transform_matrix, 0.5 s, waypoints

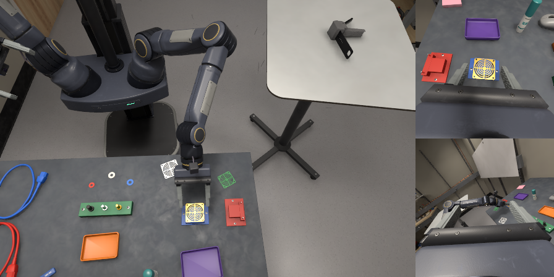R 388 -109 392, 48 87 -7, 78 -46 -41, 110. L 691 273 60, 74 -9 -67, -13 -99 -1, 73. Camera 917 275 847, -50 9 -86, 18 98 0
right matrix: 0.391 0.785 0.480 0.388 -0.142 -0.464 0.874 -0.109 0.909 -0.410 -0.071 0.392; gripper: 0.110
left matrix: 0.662 -0.130 0.738 0.691 -0.091 -0.991 -0.093 0.273 0.744 -0.006 -0.668 0.060; gripper: 0.073

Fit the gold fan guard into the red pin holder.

right matrix: 0.390 0.785 0.480 0.388 -0.142 -0.464 0.874 -0.109 0.910 -0.409 -0.070 0.392
left matrix: 0.668 -0.139 0.731 0.698 -0.094 -0.990 -0.103 0.273 0.739 0.000 -0.674 0.038
